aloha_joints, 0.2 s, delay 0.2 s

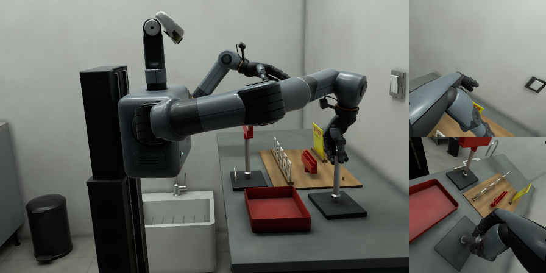R joints 95 45 -78 84 114 -80 -49, 590 -46 1006, 11 -35 -93, -27 89 -37, 11, tips 16 32 123, 25 61 125, 6 58 124, -13 55 121. L joints -14 58 59 122 -100 77 -112, 443 391 1186, 59 -59 -55, -71 -71 0, 96, tips 17 13 122, 29 -106 124, 6 -107 125, -18 -107 121. Torso joints 602. Base. Camera 326 -1172 1384, -11 96 -26, 99 10 -5
[-0.240, 1.016, 1.035, 2.130, -1.739, 1.345, -1.949, 1.00, 0.017, 0.013, 0.122, 0.029, -0.106, 0.124, 0.006, -0.107, 0.125, -0.018, -0.107, 0.121, 1.662, 0.781, -1.356, 1.466, 1.987, -1.397, -0.862, 0.11, 0.016, 0.032, 0.123, 0.025, 0.061, 0.125, 0.006, 0.058, 0.124, -0.013, 0.055, 0.121, 0.602, 0.000, 0.000, 0.000]

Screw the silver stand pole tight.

[-0.239, 1.018, 1.035, 2.127, -1.738, 1.345, -1.948, 1.00, 0.017, 0.013, 0.122, 0.029, -0.106, 0.124, 0.006, -0.107, 0.125, -0.018, -0.107, 0.121, 1.703, 0.820, -1.428, 1.515, 1.948, -1.293, -0.460, 0.00, 0.021, 0.064, 0.109, 0.023, 0.041, 0.117, 0.006, 0.049, 0.120, -0.013, 0.054, 0.121, 0.602, 0.000, 0.000, 0.000]
